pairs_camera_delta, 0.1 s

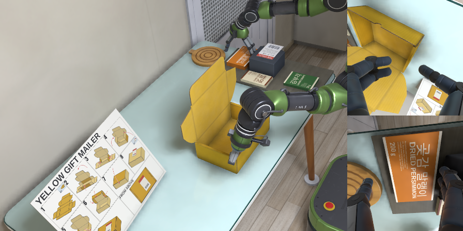R 309 -295 1913, 14 75 65, 80 30 -52, 126, tips 0 -75 146, 12 74 146, -12 74 147. L 199 97 1334, -4 29 96, -32 90 -29, 47, tips 0 33 129, 12 -32 131, -12 -32 131. Base. Camera 1114, -14 -75 -65

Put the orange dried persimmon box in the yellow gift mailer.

R: position x=+3 y=+12 z=+10 rotation rx=+0.0 ry=+0.0 rz=+0.0 thumb thumb_x=+0 thumb_y=+0 thumb_z=+0 index index_x=+0 index_y=+0 index_z=+0 middle middle_x=+0 middle_y=+0 middle_z=+0 | L: position x=+0 y=+0 z=+0 grip=+1 thumb thumb_x=+0 thumb_y=+0 thumb_z=+0 index index_x=+0 index_y=+0 index_z=+0 middle middle_x=+0 middle_y=+0 middle_z=+0 | base forward=+0 left=+0 turn_left=+0.0
